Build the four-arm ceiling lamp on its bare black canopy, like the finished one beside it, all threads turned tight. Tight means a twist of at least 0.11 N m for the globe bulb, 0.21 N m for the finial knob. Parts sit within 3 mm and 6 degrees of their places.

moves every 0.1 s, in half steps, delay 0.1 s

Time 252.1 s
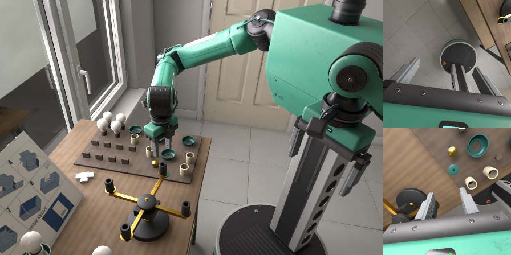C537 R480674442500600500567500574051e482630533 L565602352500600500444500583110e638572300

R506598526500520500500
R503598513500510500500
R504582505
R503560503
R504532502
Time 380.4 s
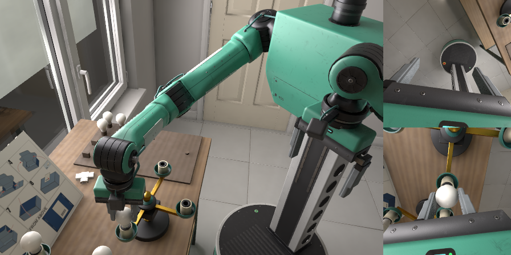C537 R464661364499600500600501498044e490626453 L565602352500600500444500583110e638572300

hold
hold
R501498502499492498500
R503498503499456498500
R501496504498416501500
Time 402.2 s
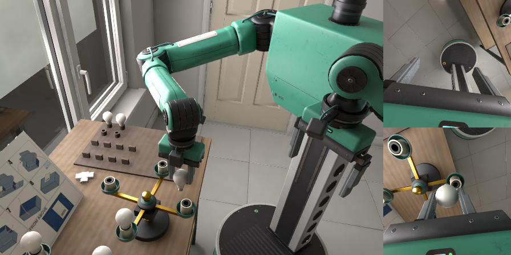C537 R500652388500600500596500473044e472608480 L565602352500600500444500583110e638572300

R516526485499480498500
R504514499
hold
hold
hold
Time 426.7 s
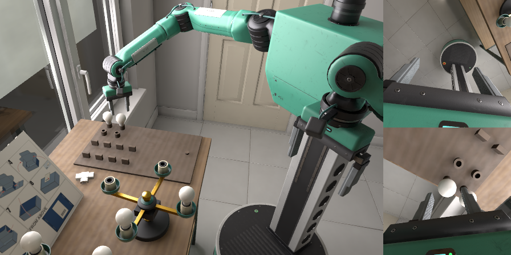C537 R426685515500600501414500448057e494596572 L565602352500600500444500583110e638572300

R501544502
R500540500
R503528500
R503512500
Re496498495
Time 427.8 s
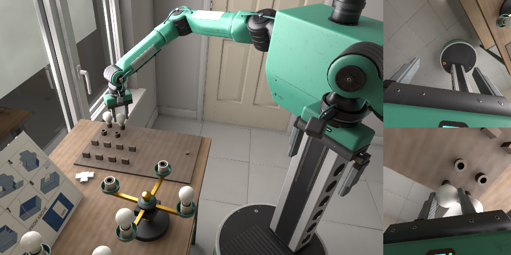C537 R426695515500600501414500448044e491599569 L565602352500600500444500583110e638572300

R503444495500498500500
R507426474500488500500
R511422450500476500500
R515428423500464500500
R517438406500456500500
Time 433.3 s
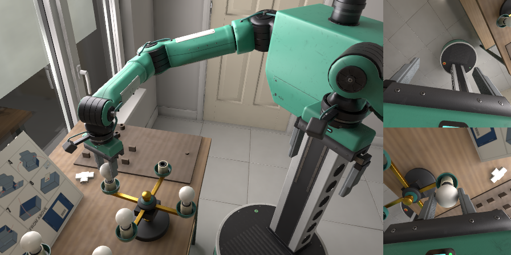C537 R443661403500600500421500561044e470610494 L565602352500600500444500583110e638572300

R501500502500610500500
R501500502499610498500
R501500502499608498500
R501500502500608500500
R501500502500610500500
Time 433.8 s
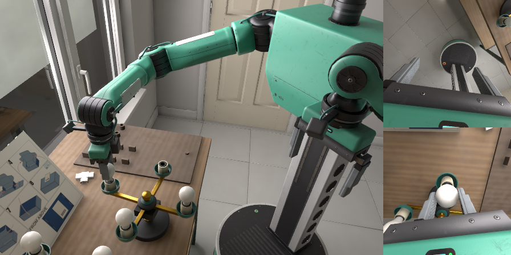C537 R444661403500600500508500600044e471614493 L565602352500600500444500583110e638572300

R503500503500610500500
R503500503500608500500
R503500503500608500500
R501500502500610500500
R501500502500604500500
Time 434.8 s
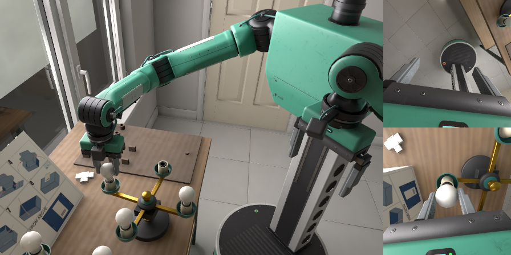C537 R443661403500600500599500489044e473621492 L565602352500600500444500583110e638572300

R501500502500500500510
hold
hold
hold
R501498502498492501500
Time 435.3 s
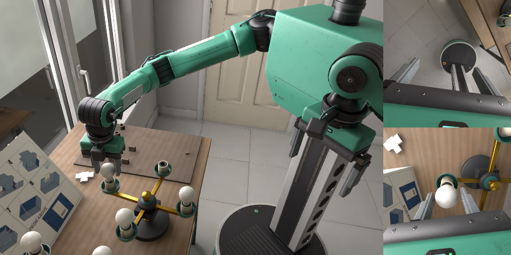C537 R444662403500600500599500489054e473621492 L565602352500600500444500583110e638572300

R501498502498454501500
R501498504500414500500
R501496504500394500500
R501496502500390500500
R501496502500390500500
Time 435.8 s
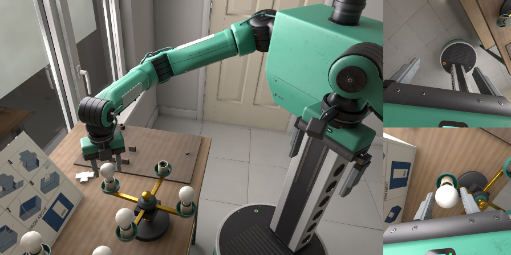C537 R444662403500600500588500548054e472618493 L565602352500600500444500583110e638572300

R503498503500390500500
R500498503500390500500
R501498502500390500500
R501498502498390501500
R501496502497390500500
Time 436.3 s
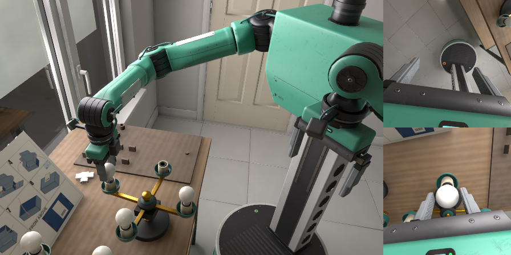C537 R444662403500600501506499600054e471613493 L565602352500600500444500583110e638572300

R503498503500388500500
R503498503500388500500
R501498502500390500500
R500498503498390501500
R501498502498390501500
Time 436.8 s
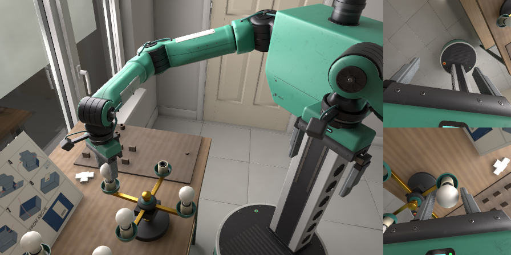C537 R444662403500600500419500558054e469609494 L565602352500600500444500583110e638572300

R501498502500390500500
R501498502500390500500
R501498502500390500500
R503498503500390500500
R503496503500390500500
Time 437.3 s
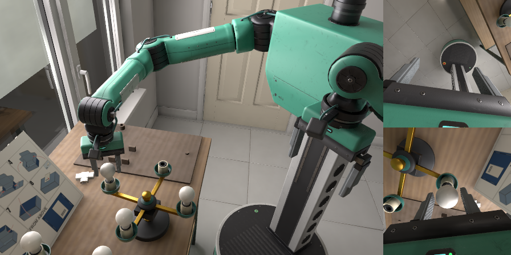C537 R443662403500600500407500463054e469606494 L565602352500600500444500583110e638572300

R501498502500390500500
R501498502500388500500
R501498502500388500500
R500498503500390500500
R501498502499390498500
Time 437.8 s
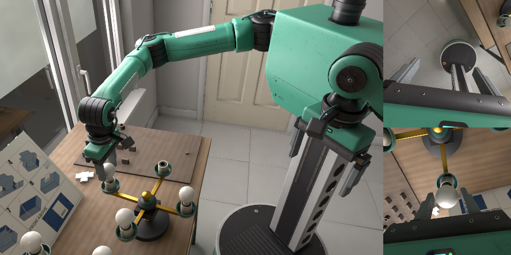C537 R444662403500600501483501402054e468603494 L565602352500600500444500583110e638572300

R503498503499390498500
R503498503498390501500
R501498502498394501500
R501498502500420500500
R501498502500452500487
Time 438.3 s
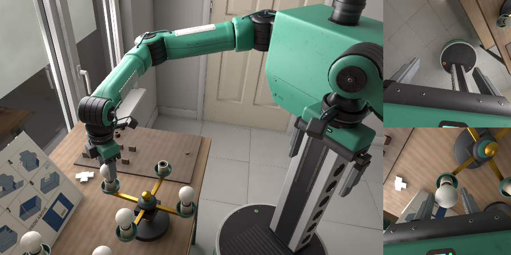C537 R444662403500600500572500430054e468601495 L565602352500600500444500583110e638572300

R501498502500478500500
hold
hold
R503498503500508500496
R503498503500546500500
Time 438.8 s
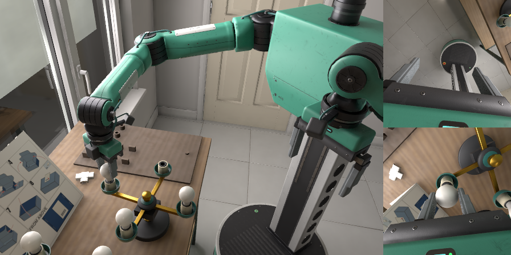C537 R443662403500600500581500441044e467601494 L565602352500600500444500583110e638572300

R503498503500586500500
R501498502500606500500
R501498502500610500500
R501498502500610500500
R503498503500610500500
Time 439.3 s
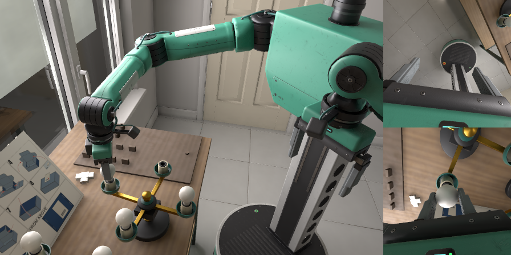C537 R443662403500600500513500401044e468602495 L565602352500600500444500583110e638572300

R503498503500610500500
R501500502502610499500
R501500502500610497500
R503498503500612500500
R503498503500612500500e505520493
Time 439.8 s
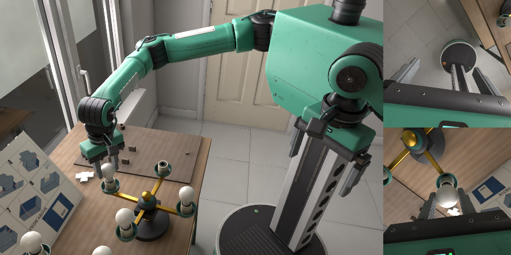C537 R443662403500600500423500436044e468605494 L565602352500600500444500583110e638572300

R501498502500610500500
R501498502499610498500
R501498502499610498500
R501498502500610500500
R501498502502610499500
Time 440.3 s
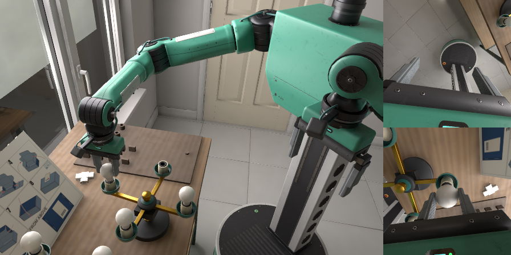C537 R443662403500600500405500531044e469609495 L565602352500600500444500583110e638572300

R501498502499612498500
R501498502499612498500
R501498502500610500500
R501498502500610500500
R501500502500610500500
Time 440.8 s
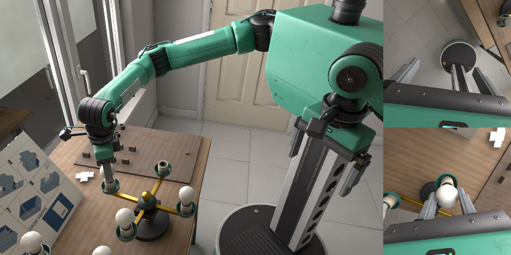C537 R444662403500600501475499597044e470612494 L565602352500600500444500583110e638572300

R501500502500610500500
R503498503500610500500
R503500503500610500500
R501500502500612500500
R501500502500612500500
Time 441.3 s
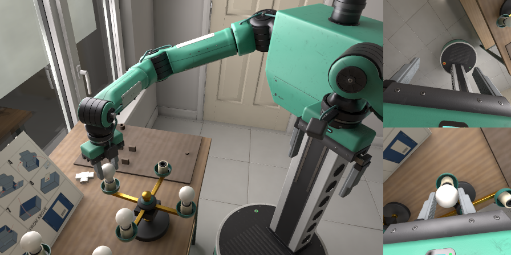C537 R443662403500600500569500573044e472616493 L565602352500600500444500583110e638572300

R501500502500610500500
R503500503500604500500
R503500503500580500500
R503500503500548500500
R501500502500522500500
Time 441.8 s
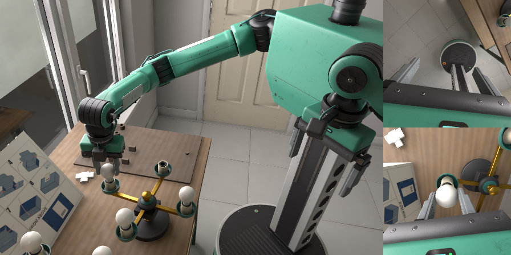C537 R443662403500600500600500495044e473620492 L565602352500600500444500583110e638572300

hold
hold
R501498502498500501510
hold
hold
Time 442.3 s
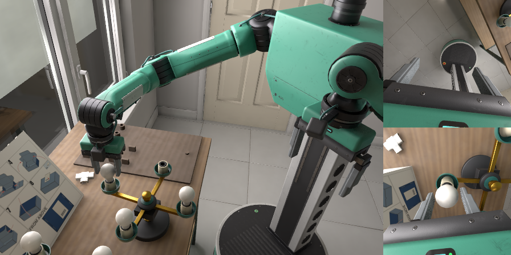C537 R443662403500600500599500489054e473621492 L565602352500600500444500583110e638572300

R503498503
R503498503500492500500
R501498502500456500500
R501498502500418500500
R500498503500398500500
R501498504500394500500
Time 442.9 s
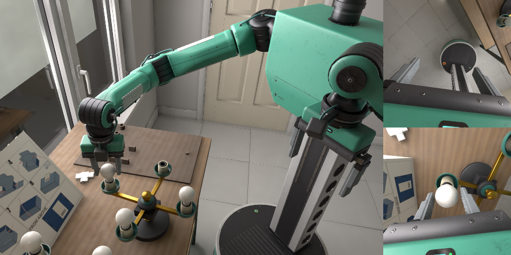C537 R444662403500600500598500519054e473619492 L565602352500600500444500583110e638572300

R500496503500394500500
R503498503500394500500
R501498502498394501500
R501498502500394500500
R501498502500394500500
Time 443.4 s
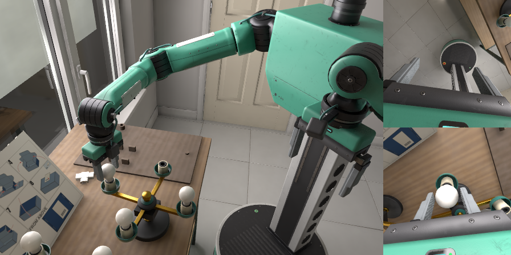C537 R443662403500600500540500592054e471615494 L565602352500600500444500583110e638572300

R501498502499394498500
R501498502500392500500
R503498503498392501500
R503498503498394501500
R500496503500394500500
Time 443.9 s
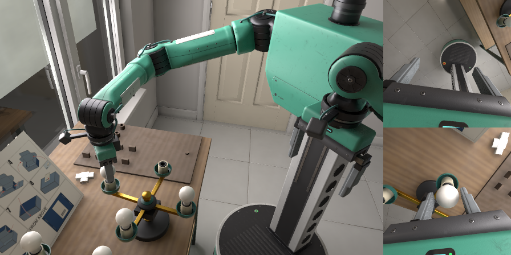C537 R444662403500600500446500584054e470611494 L565602352500600500444500583110e638572300

R501498502500394500500
R501498502500394500500
R501498502500394500500
R501496502500394500500
R503498503499394498500
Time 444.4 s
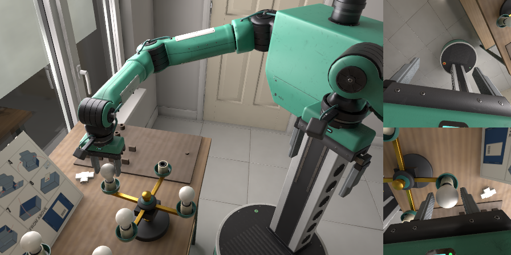C537 R443662403500600501400500504054e469607494 L565602352500600500444500583110e638572300

R503498503499394498500
R501498502498394501500
R501498502498392501500
R501498502500392500500
R501498502500394500500
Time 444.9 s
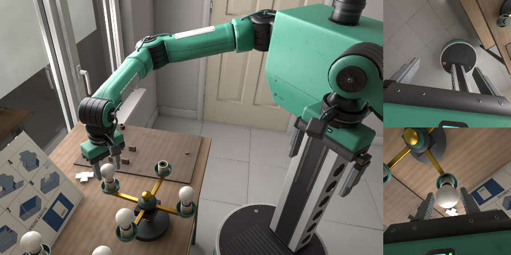C537 R444662403500600500441500419054e468605495 L565602352500600500444500583110e638572300

R501498502500394500500
R500498503500394500500
R503498503500394500500
R503498503498394501500
R501498502498394501500
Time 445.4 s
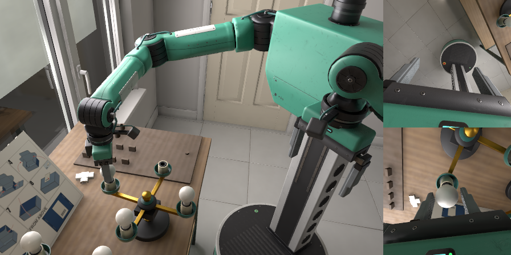C537 R444662403500600500533500406054e468602494 L565602352500600500444500583110e638572300

R501498502500398500500
R501498502500424500500
R501498502500454500487
R501498504500478500500
hold
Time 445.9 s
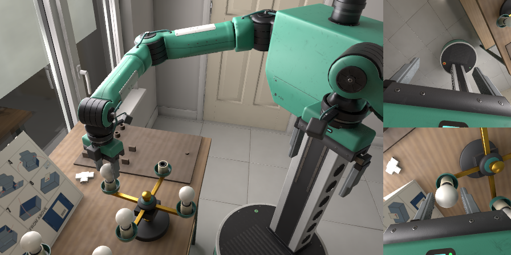C537 R444662403500600500589500454048e467601494 L565602352500600500444500583110e638572300

R501498502
R501498502500508500500
R501498502500542500496
R501498502500580500500
R503498503500600500500
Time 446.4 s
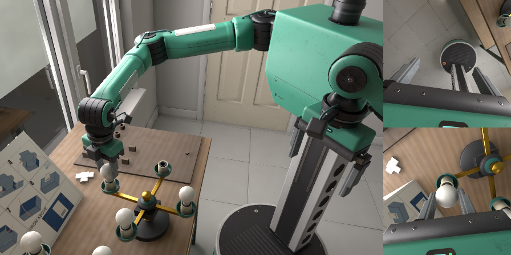C537 R443662403500600500585500447044e468601494 L565602352500600500444500583110e638572300

R503498503500604500500
R503498503500606500500
R501498502500606500500
R501498502500604500500
R501498502500604500500
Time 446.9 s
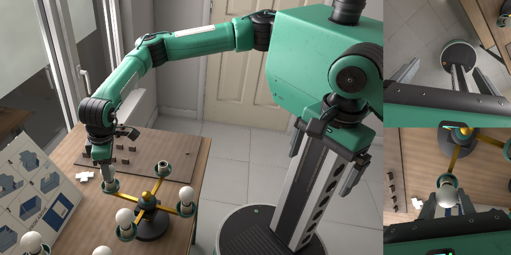C537 R443662403500600500507500400044e468603495 L565602352500600500444500583110e638572300

R501498502500604500500
R501498502500604500500
R503498503499604498500
R503498503499606498500
R501498502500606500500
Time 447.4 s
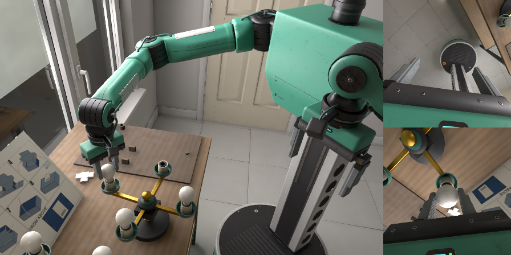C537 R443662403500600500423500436044e468605495 L565602352500600500444500583110e638572300

R503498500502604499500
R503500500500604500500
R503500500500604500500e506522492
R502500499499604498500
R502500499499604498500
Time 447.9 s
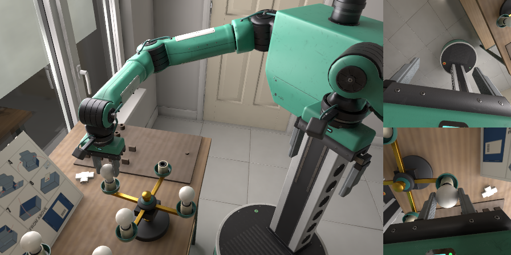C537 R443663403499600500404499526044e469609494 L565602352500600500444500583110e638572300

R502500499499606498500
R502500499499606498500
R500500497499604498500
R500500497500604500500
R502500499500604500500
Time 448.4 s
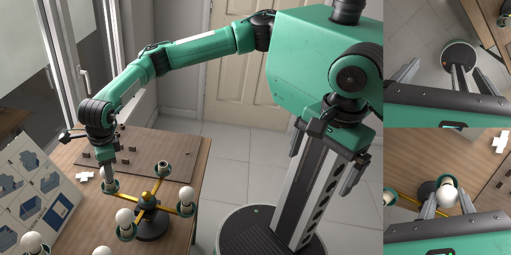C537 R443663403500600500466500594044e470612493 L565602352500600500444500583110e638572300

R502500499498600501500
R503500500498576501500
R503500500499548498500
R501500502499524498500
R501498502500510500495
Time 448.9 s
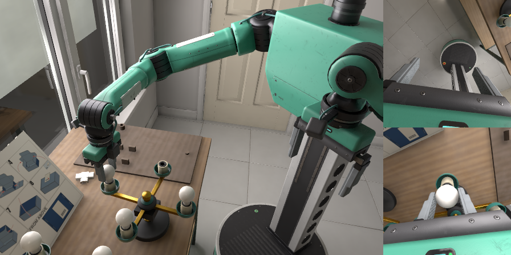C537 R443663403500600500538500593045e471615492 L565602352500600500444500583110e638572300

hold
hold
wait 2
R503498500498500501510
hold
hold
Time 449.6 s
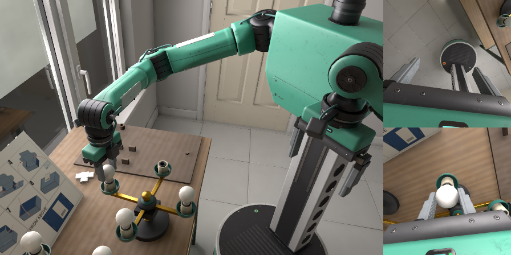C537 R443663403500600500541500591044e471615493 L565602352500600500444500583110e638572300

hold
R500484503
R500458503
R497442513500496500500
R494448528500488500500
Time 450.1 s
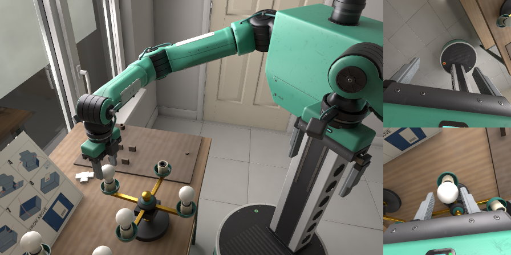C537 R443658403500600500541500591054e471614493 L565602352500600500444500583110e638572300

R486464555500476500500
R477480586500464500500
R472492605500456500503
R470502612500452500500
R471508609500452500500
